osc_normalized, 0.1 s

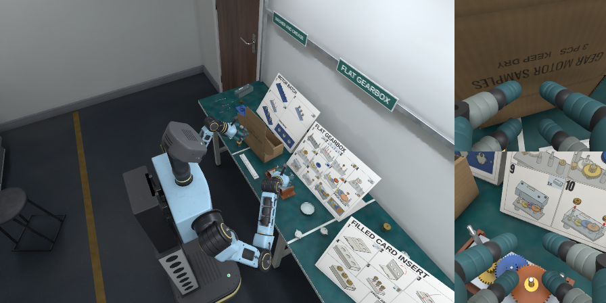R 552 6 112, 70 40 -59, 50 -87 0, 20, tips 19 -18 131, 19 18 131, -19 18 131, -19 -18 131. L 480 328 154, 79 -14 -60, -18 -98 0, 14, tips 19 15 131, 19 -15 131, -19 -15 131, -19 15 131. Base. Camera -13 -607 1259, 24 60 -76, 90 -43 -4

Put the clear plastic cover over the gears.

[-0.022, -0.106, 0.045, -0.002, 0.002, -0.028, 0.64, 0.000, 0.000, 0.000, 0.000, 0.000, 0.000, 0.000, 0.000, 0.000, 0.000, 0.000, 0.000, -0.001, 0.003, -0.001, 0.000, 0.000, 0.000, 0.75, 0.000, 0.000, 0.000, 0.000, 0.000, 0.000, 0.000, 0.000, 0.000, 0.000, 0.000, 0.000, 0.000, 0.000, 0.000]
